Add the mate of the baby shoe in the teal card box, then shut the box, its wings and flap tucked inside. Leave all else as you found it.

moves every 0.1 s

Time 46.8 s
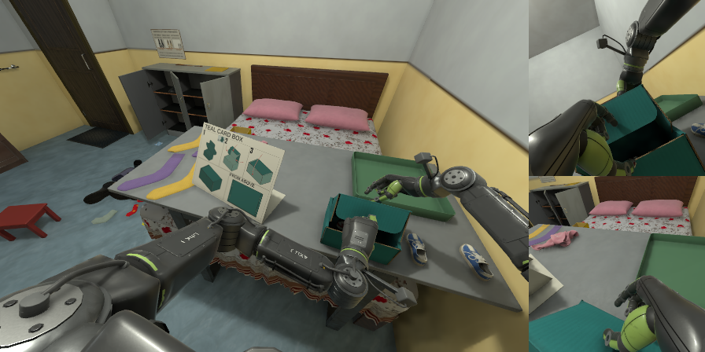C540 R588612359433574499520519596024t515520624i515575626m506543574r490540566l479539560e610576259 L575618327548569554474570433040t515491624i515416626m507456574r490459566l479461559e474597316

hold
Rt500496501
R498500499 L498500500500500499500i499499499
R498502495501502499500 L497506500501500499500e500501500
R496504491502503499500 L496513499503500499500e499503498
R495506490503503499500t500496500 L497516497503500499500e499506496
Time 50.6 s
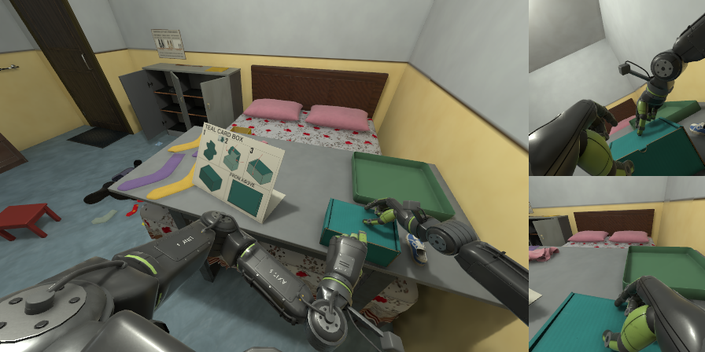C540 R586624350445576535544490589026t515518624i515575626m506543574r490540566l479539560e619586237 L561613312551564558476575439040t515491624i515416626m507456574r490459566l479461559e468601315

R498498500
R498493500t498502500
R499485500
R500472500t501500500
R501463498
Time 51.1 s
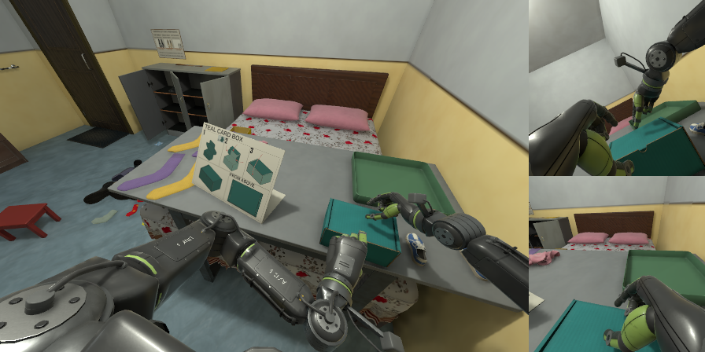C540 R587616350446576535544490589024t514520625i515575626m506543574r490540566l479539560e620583236 L561613312551564558476575439040t515491624i515416626m507456574r490460566l479461559e468601315

R502458497
R502457496
R502461494
R501469493500500500500
R500482496
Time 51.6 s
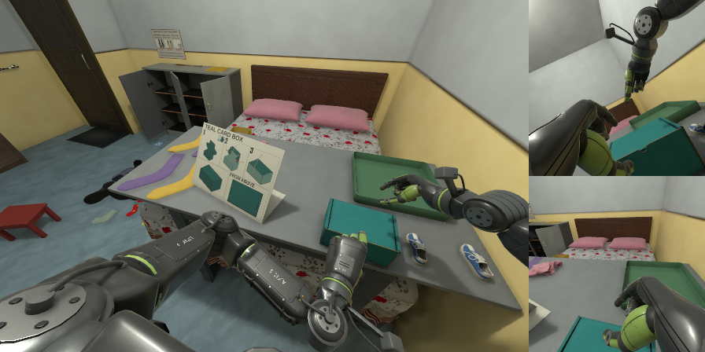C540 R588598347446576536544489589024t514520625i515575626m506543574r490540566l479539560e624575235 L561613312551564558476575439040t515491624i515416626m507456574r490460566l479461559e468601315

R499493498
hold
hold
hold
hold
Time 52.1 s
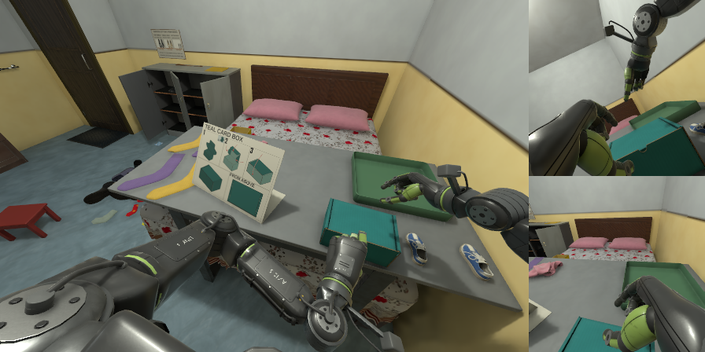C540 R588596347446576536544489589024t514520625i515575626m506543574r490540566l479539560e624575234 L561613312551564558476575439040t515491624i515416626m507456574r490460566l479461559e468601315

hold
hold
hold
hold
hold
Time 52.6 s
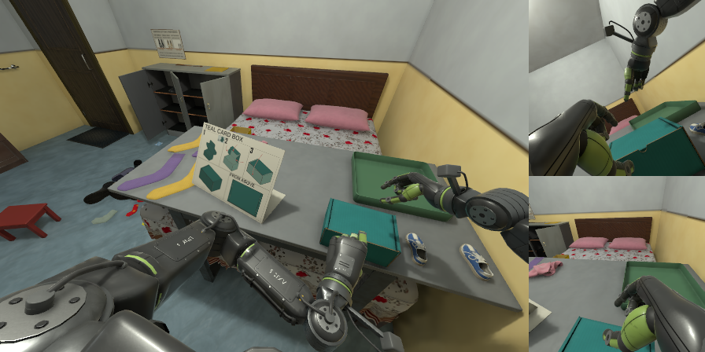C540 R588596347446576536544489589024t514520625i515575626m506543574r490540566l479539560e624575234 L561613312551564558476575439040t515491624i515416626m507456574r490460566l479461559e468601315

done
